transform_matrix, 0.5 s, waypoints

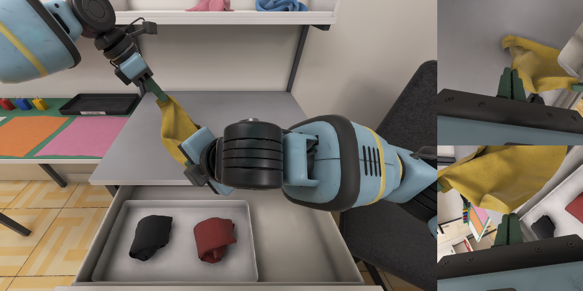R 506 59 232, 56 47 -68, -38 -59 -72, 2. L 694 154 298, 16 -44 -88, -90 -44 5, 2. Base. Head 0 42. Camera 241 0 525, 74 0 -67, 0 -100 0
right matrix: 0.734 -0.381 0.562 0.506 -0.662 -0.585 0.468 0.059 0.151 -0.716 -0.682 0.232; gripper: 0.002
left matrix: 0.412 -0.897 0.162 0.694 -0.784 -0.439 -0.438 0.154 0.464 0.053 -0.884 0.298; gripper: 0.002
base: 0.000 0.000 0.000
head: 0.002 0.732

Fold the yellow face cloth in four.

right matrix: 0.808 -0.363 0.464 0.495 -0.584 -0.596 0.551 0.018 0.077 -0.716 -0.693 0.280; gripper: 0.003
left matrix: 0.670 -0.733 0.117 0.663 -0.600 -0.627 -0.497 0.159 0.438 0.263 -0.860 0.327; gripper: 0.000
